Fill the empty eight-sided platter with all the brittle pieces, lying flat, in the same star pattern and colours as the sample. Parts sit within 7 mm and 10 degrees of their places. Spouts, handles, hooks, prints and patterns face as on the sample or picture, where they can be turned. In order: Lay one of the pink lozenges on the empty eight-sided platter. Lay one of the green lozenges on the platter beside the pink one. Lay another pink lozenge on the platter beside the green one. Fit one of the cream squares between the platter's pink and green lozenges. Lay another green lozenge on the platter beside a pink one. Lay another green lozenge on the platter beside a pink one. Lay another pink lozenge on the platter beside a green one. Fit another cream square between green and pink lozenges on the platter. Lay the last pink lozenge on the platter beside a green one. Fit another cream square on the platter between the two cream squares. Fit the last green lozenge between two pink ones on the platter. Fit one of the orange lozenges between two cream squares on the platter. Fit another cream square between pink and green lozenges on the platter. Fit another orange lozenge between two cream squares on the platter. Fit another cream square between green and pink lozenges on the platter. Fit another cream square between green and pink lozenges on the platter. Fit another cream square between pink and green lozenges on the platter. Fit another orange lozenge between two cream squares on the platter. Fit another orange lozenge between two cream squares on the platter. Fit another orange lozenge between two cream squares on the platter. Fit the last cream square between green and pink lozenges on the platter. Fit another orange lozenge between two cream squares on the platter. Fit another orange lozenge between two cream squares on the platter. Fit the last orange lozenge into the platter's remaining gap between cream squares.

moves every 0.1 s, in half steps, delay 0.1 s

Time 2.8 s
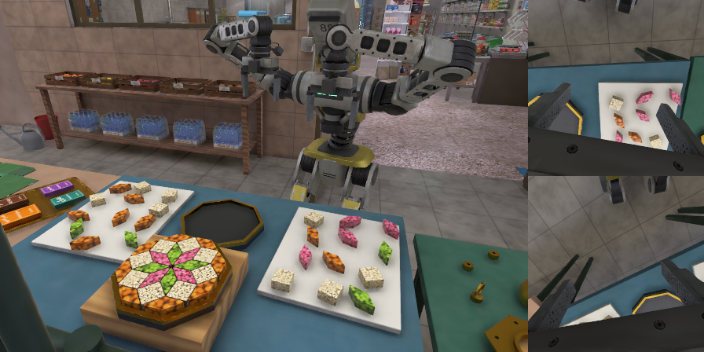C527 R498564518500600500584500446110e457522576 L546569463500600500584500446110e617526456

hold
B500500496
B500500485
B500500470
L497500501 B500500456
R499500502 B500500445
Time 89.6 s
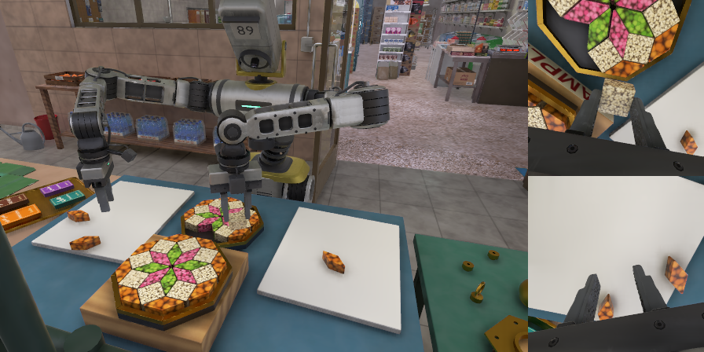C527 R396614430500600500523500403043e377549499 L483607406501600500597500523038e554545418

R410508516 L420512530
R430508512 L438534523499498502500
R452506509499502502500 L460548515499498502500
R478504504 L481534506
L495510502
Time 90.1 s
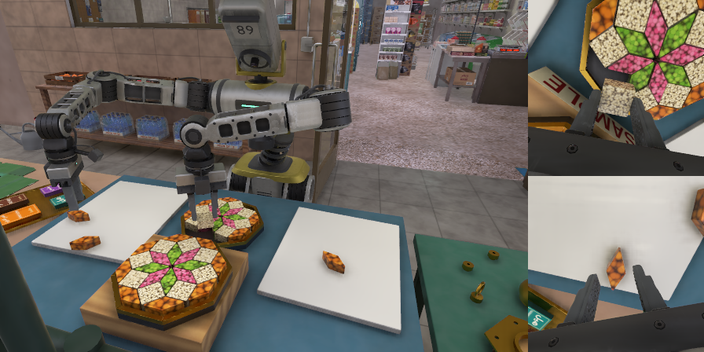C527 R375616434500600500523500403043e374552506 L464614414500600500597500526038e536548419

L500500500
hold
R501502498 L500502500
R501510498 L502514501
R500522500 L503526504
R500528500 L504526505
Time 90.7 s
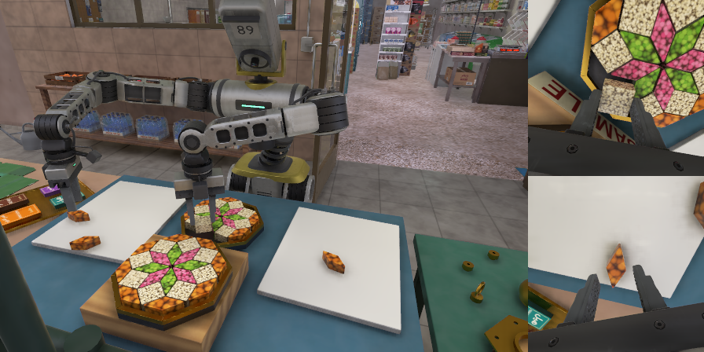C527 R374617434500600500523500403043e374553506 L464617414500600500597500525038e535549418

R498526499 L503520504
R498518499 L501512503
R500510500 L500508500
hold
L500500500
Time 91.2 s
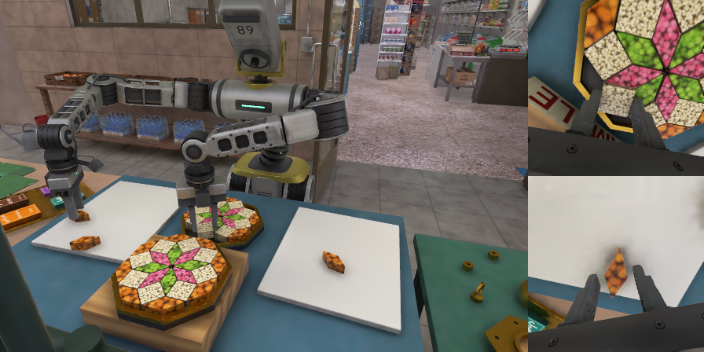C527 R374623434500600500522500403043e374555505 L464622415500600500597500525038e535552418

R500500500500500500480 L500498500500500500510
L500498500500500500505
L500500500
hold
R500498500 L500498500
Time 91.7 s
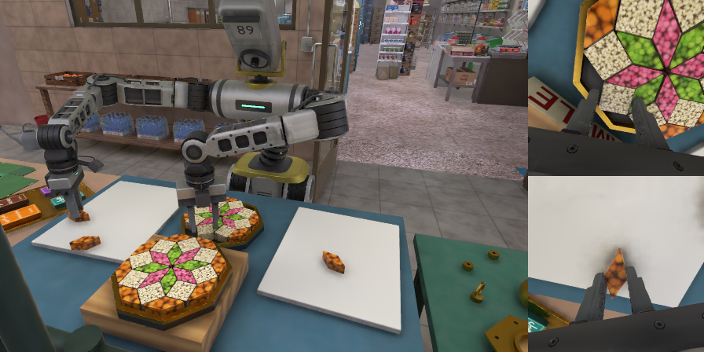C527 R374623434500600500522500403026e374555505 L464622415500600500597500525043e535552418

R500480500 L502484501
R503462499 L507468499
R514460499500508500500 L527462492
R528468494500514500500 L548468482
R552478487500518500500e508482484 L570480476e567482497
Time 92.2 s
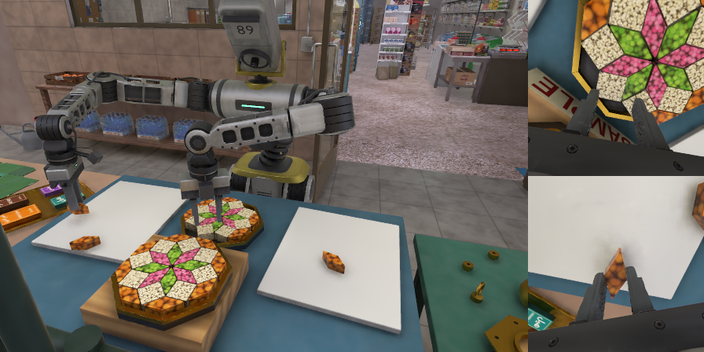C527 R376616434500600500518500402026e374553506 L468615414500600500597500525043e538549418

R575488483501522498500e512482473 L582492474
R590492480500524500500e515484467 L586498471
R594494480500524500500e518484462 L586500471
R597494479500524500500 L586500471
R599494480500524500500 L586500471
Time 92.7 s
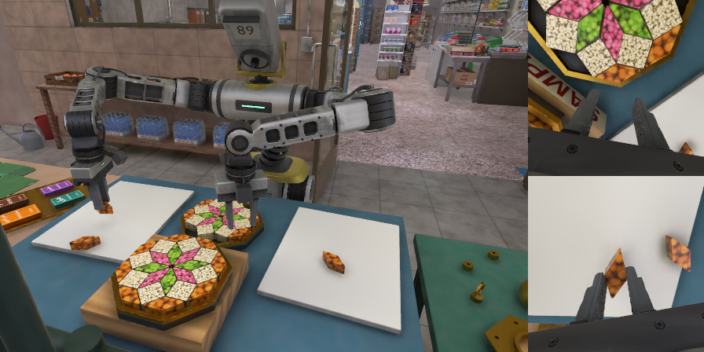C527 R398613428500600500497500400026e378548498 L491613406499600500597501525043e559547418

R599496480501524498500 L586502471
R597496479501524498500 L586502471
R597498479500524500500 L586502471
R597496479498524499500e546482448 L587504469e563504527
R597492479498524499500 L586506471
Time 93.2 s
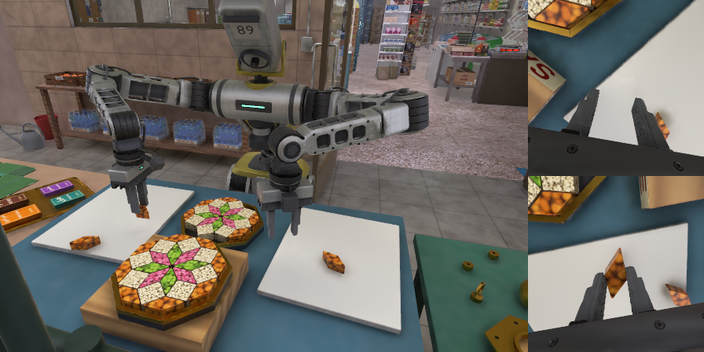C527 R425612422500600500475500403026e386545484 L515614397500600500597500525043e580549423

R594490480500524500500 L585506473
R594488480500524500500 L583508472
R587494481500524500500 L578508473
R567516486498520499500 L559506479498502499500
R543538491498514499500 L539506487
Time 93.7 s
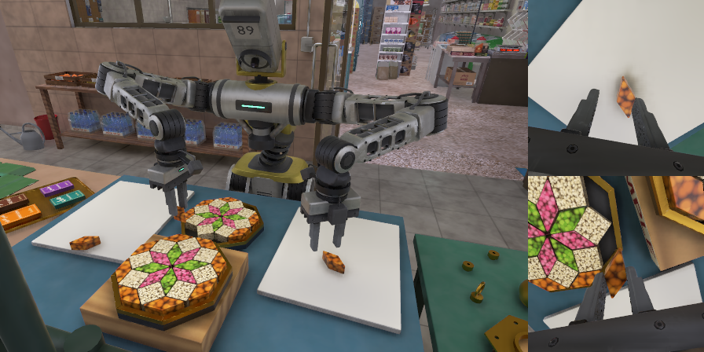C527 R451610417499600500454500411026e401541470 L537616390499600500597501525043e594553431

R520532497 L519502494
R505512498501502498500 L505500498
hold
hold
hold
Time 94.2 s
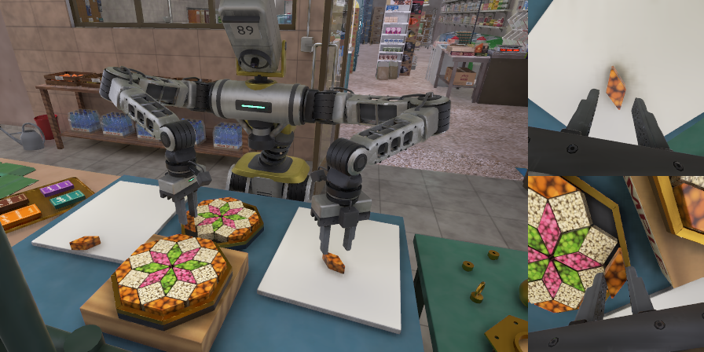C527 R454616416500600500449500414026e405544466 L540616388500600500597500525043e597554433

hold
R502512501 L499512502
R501526503e501504498 L499522502
R503528504 L500528500
R504520502 L500528500
R502512501 L500520500
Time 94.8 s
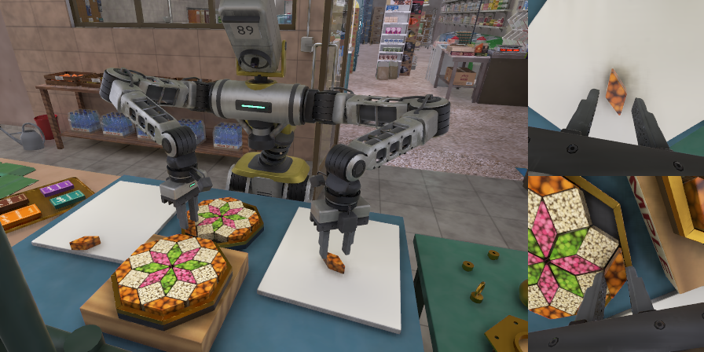C527 R455620417500600500450500414026e406545465 L540621389500600500597500525043e597555432

R500508500 L499510502
L500504500
hold
hold
R500500500500500500506 L500500500500500500480
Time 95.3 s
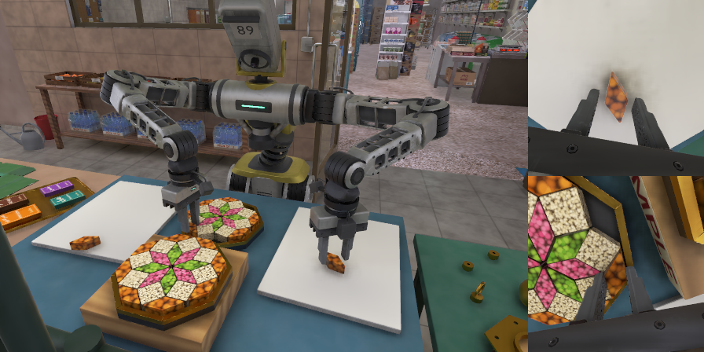C527 R455622417500600500450500414026e406546465 L540623389500600500597500525043e597556432

hold
hold
hold
R500498500 L500496500
R498484499500498500500 L500480500
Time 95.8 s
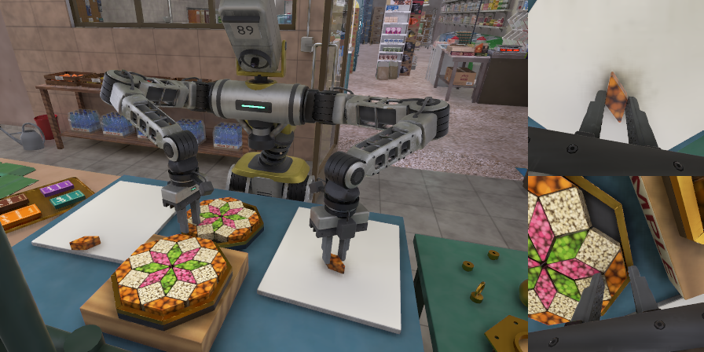C527 R455622417500600500450500414032e406546465 L540623389500600500597500525026e597556432

R494468499500496500511 L499462502e499484502
R475460496500492500500 L490460510e497482501
R455464492499486502500 L479468523e496484500
R435480486500484500500 L462478541
R424496485500482500500 L448488559
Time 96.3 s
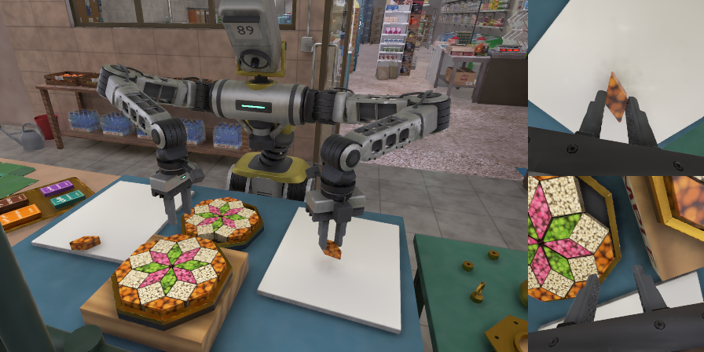C527 R448614415500600500457500410043e403543468 L537615392500600499597500525026e597552433

R421504483500482500500 L436492568
R421504483500482500500 L431494574
R421504483500482500500 L430496576
R421502483500480500500 L430498576e452478475
R420502484500480500500 L430498576502498501500
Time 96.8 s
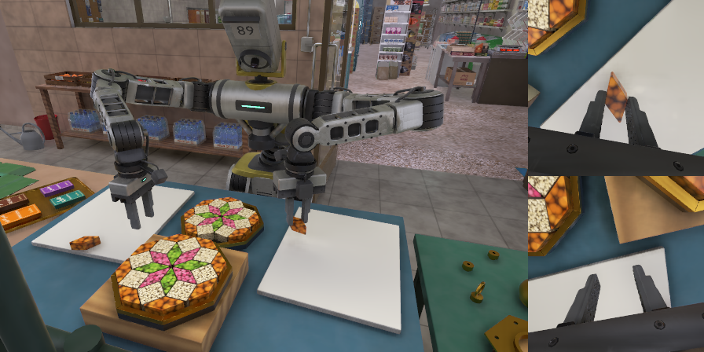C527 R426614411500600500473500404043e394547474 L519613412500600499597500525026e590550429

R420504484499482502500 L430500576
R421504483499482502500 L432504577
R422504481500482500500 L433508575
R424506482500482500500 L435508572e416486478
R429506485499482502500 L437506566e415482484
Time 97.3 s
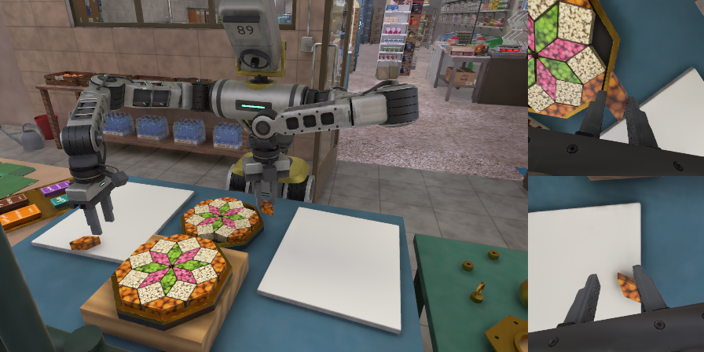C527 R402615406500600500492500400043e390551477 L499614435500600500597500525026e568544420

R445506489499484502500 L452506552e433492489
R464504492500488500500 L468506535
R484502496 L484504517
hold
R500500500 L500500500
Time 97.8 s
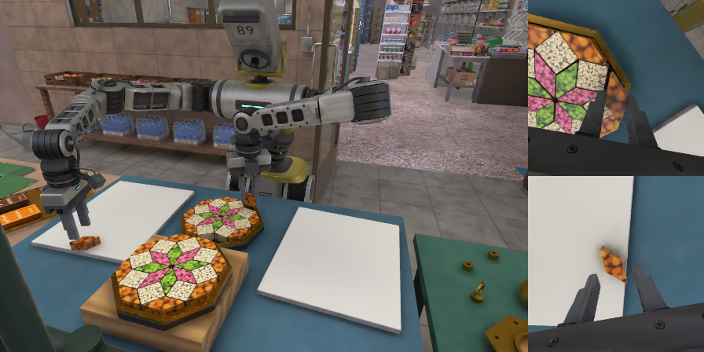C527 R393616404500600500501500400043e391553476 L491615444500600500597500525026e556543419

hold
R500502500 L500502500
R502512501 L498514499
R504522502 L497526496
R502528501 L497526496
R502526501500502500500 L498520499
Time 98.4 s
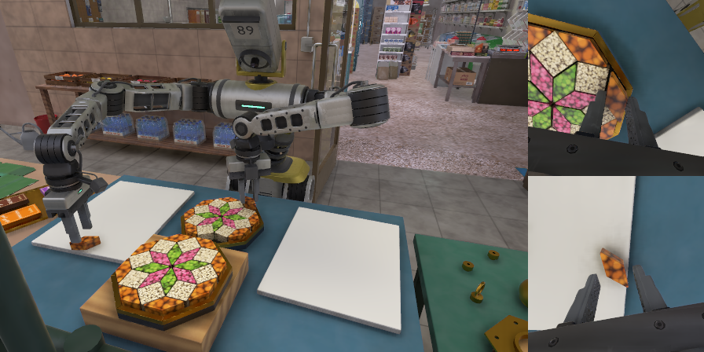C527 R393620404500600500501500400043e390555476 L491619443500600500597500525026e556545418

R501520503 L498514499
R502510501 L498508499
R500504500 L500504500
hold
hold
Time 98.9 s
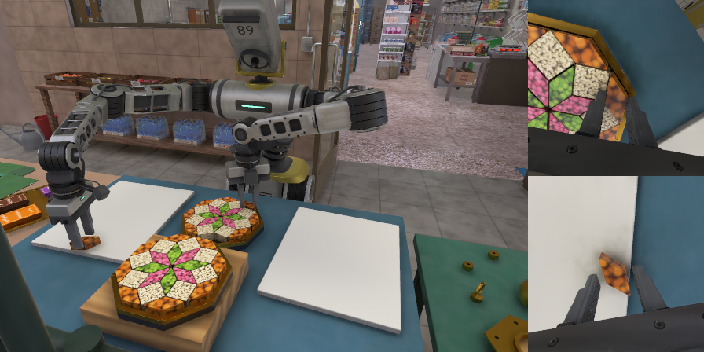C527 R393623405500600500500500400043e390557476 L490622443500600500597500525026e555547417

R500500500500500500480 L500500500500500500506
hold
hold
hold
R500496500 L500496500
R500478500 L500482500
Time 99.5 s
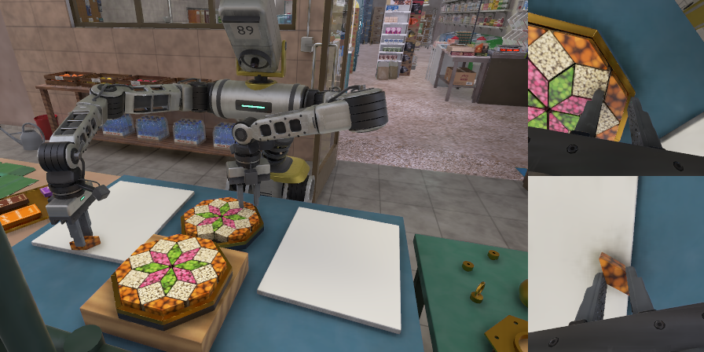C527 R393623405500600500500500400026e390557476 L490622443500600500597500525032e555547417

R503460499e503474504 L505468498500504500540
R513458500500506500500 L519456494500512500540
R531464501500512500500 L533452488500518500539
R558474502500514500500 L548464482500522500500
R582484503500518500500 L558480481500524500500e572496518
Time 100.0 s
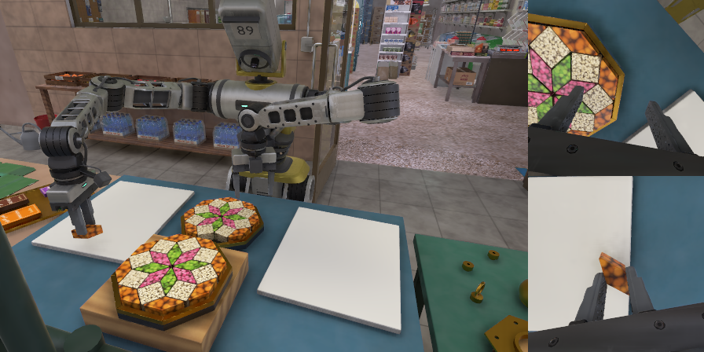C527 R398614405500600500494500400026e391551476 L496612441499600500599501515080e561543419

R597484504500518500500 L560484480501524498500
R604478505500518500500 L560482480501524498500
R606476505500520500500 L560480480500524500500
R606474505500520500500 L560478480498524499500
R606472505501518498500 L561474478498522499500
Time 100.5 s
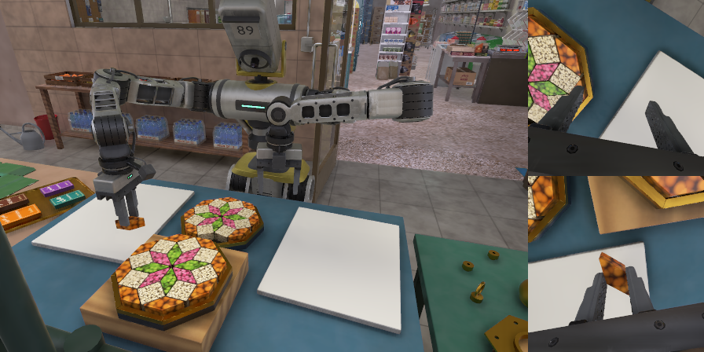C527 R429608406499600500475500403026e398545471 L514606435500600500599500490080e586545427

R606470505501518498500e551470473 L560472480500524500500
R606472505500520500500 L560472480501524498500
R606482505500520500500 L559472479501524498500
R602514504500520500500 L556474480500524500500
R593542504500518500500 L553476481500524500500
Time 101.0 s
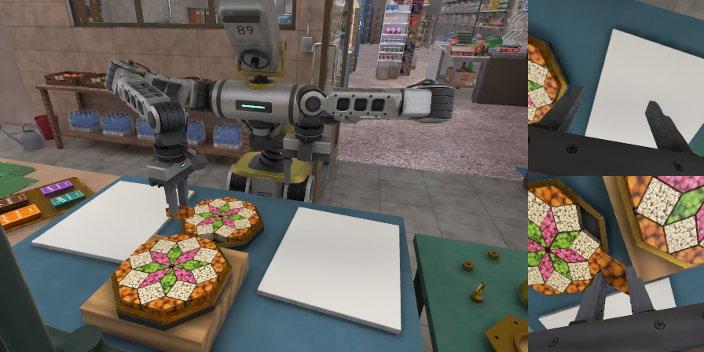C527 R455603407500600500459500409026e410539464 L529599430499600500595501470080e599548436

R572560502500514500500 L542482486501520498500e530506529
R547562500498512499500 L528488490498514499500
R524540502 L514494496
L503498499500502500500
hold
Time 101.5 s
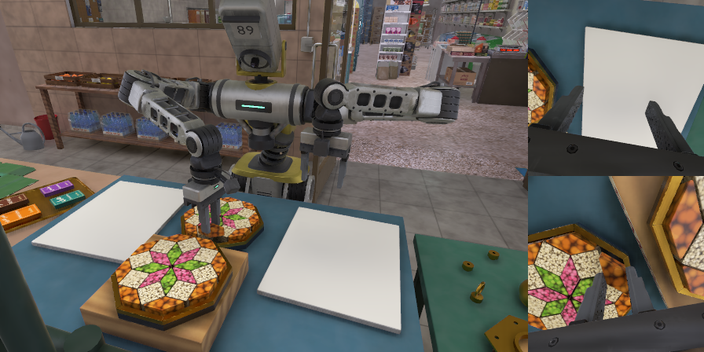C527 R470615407500600500450500414026e421545458 L537595427499600500590501457080e607551443

hold
hold
L500500500
R499508502
R499522502500502500500
R500528504
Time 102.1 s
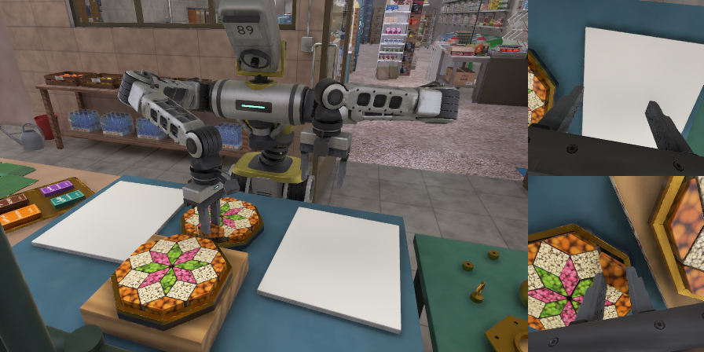C527 R470618407500600500449500414026e421546458 L537595427499600500590500457080e607550443

R502522505
R501516503
R499512502
R500506500500500500510
R500502500500500500506
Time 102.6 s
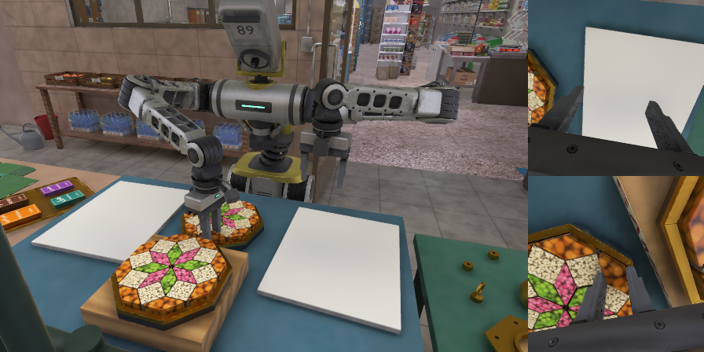C527 R470622408500600500449500414026e420548457 L537595427499600500590500457080e607550443

hold
hold
hold
hold
R500490500
R497474501500502500500
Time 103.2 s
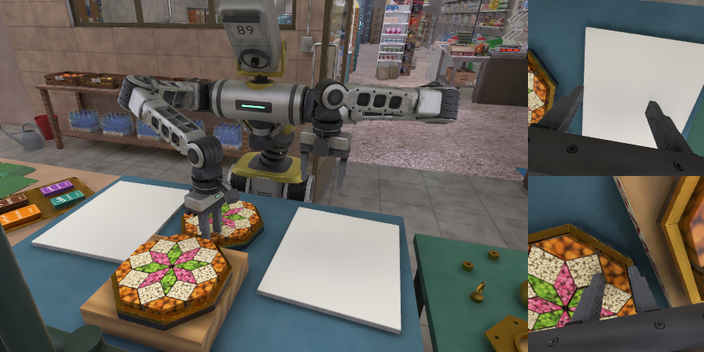C527 R470622408500600500449500414032e420548457 L537595427499600500590500457080e607550443

R488456505500510500540
R473438513500520500540
R457440520500528500540
R445460527500530500515
R438476531503532499500e450472539
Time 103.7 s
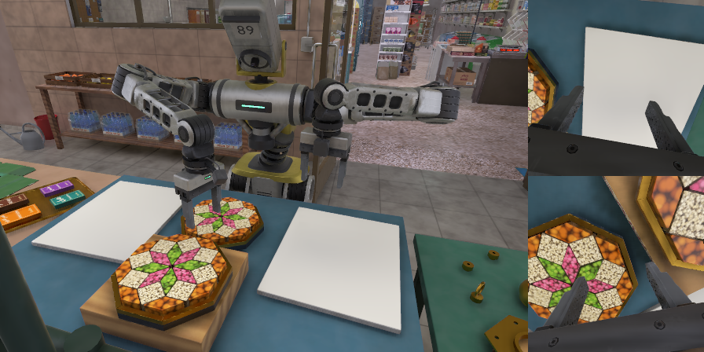C527 R463609411500600499435499424081e412539464 L537595427499600500590501457080e607550443

R436480531503532499500
R437476530500532500500
R437472530500532500500
R439466529502532501500
R442464528502532501500
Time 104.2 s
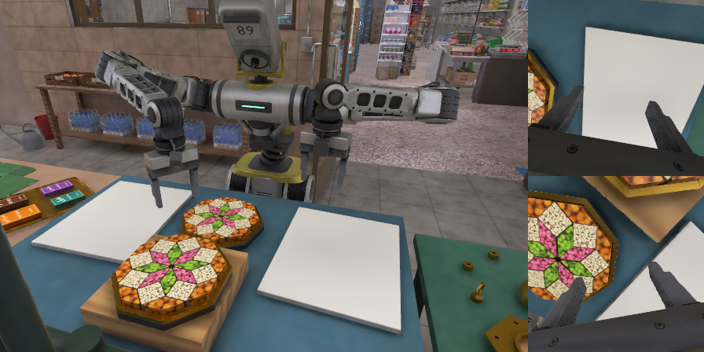C527 R447603419501600500417500444080e401534474 L537595427499600500590501457080e607551443

R451470524500530500500
R463478519500522500500
R476486510502514501500
hold
hold
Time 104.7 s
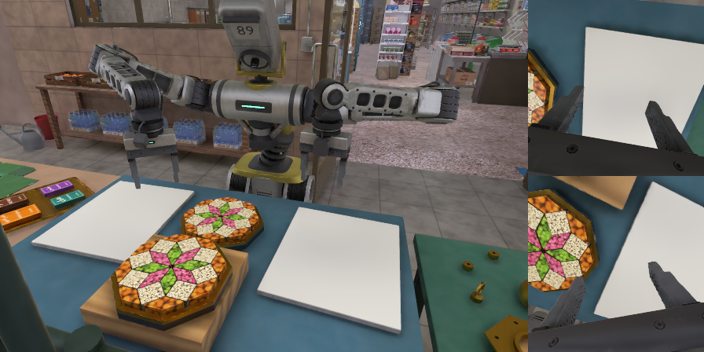C527 R435595425500600500406500466080e393531483 L537595427499600500590501457080e607551443

hold
hold
hold
hold
hold
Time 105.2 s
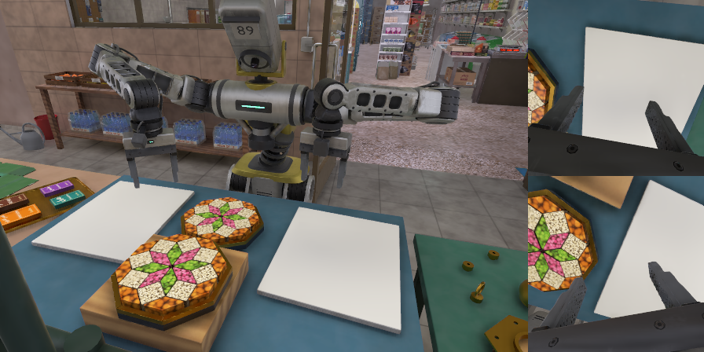C527 R435595425500600501406500466080e393531483 L537595427499600500590500457080e607551443

hold
hold
hold
hold
hold
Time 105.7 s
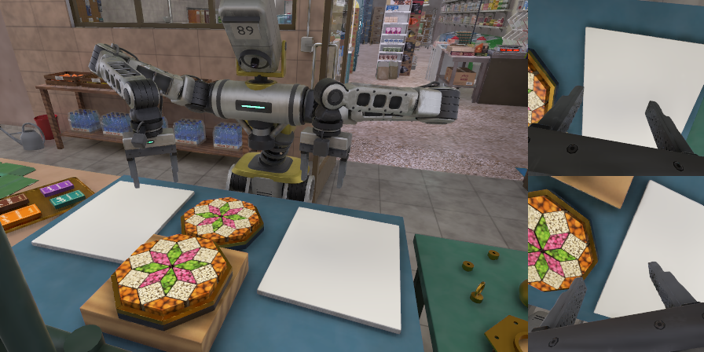C527 R435595425500600501406500466080e393531483 L537595427499600500590500457080e607551443

done
